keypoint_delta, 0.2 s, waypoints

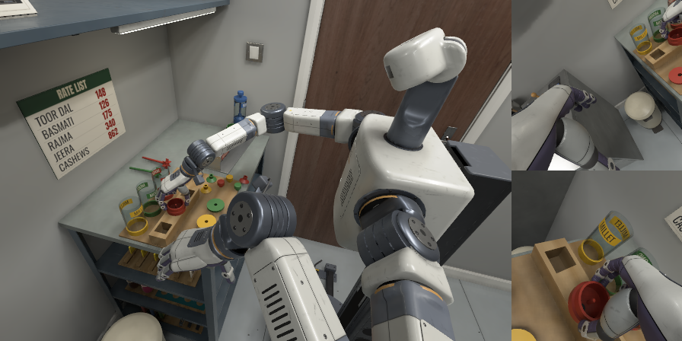R -240 663 640, 0 100 0, -96 0 -27, 59, tips 16 9 124, 24 83 126, 6 83 126, -10 41 66, -22 39 60. L -72 447 264, 0 100 0, 97 0 -24, 96, tips 15 12 123, 21 -106 124, 4 -106 125, -13 -107 122, -28 -104 102. Base. Camera 1589, 4 61 79, 100 -7 0

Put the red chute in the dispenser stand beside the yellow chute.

R500500500493499498507499502t499504500i500495500m500495500r500500500l500500500 L500500500
